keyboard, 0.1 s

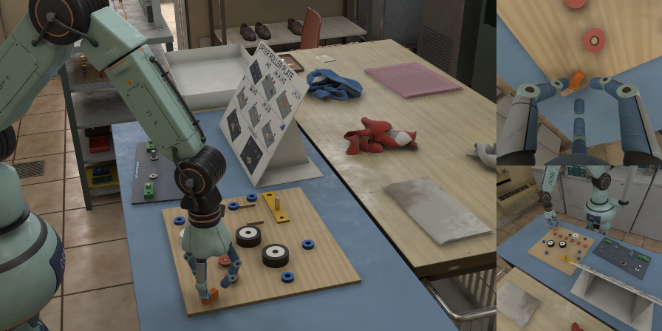R -106 773 970, 0 100 0, 73 0 -68, 37, tips 0 -26 146, 23 13 146, -23 13 146. Base. Camera 1685, -2 47 88, 100 4 0

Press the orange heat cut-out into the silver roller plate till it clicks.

> x1
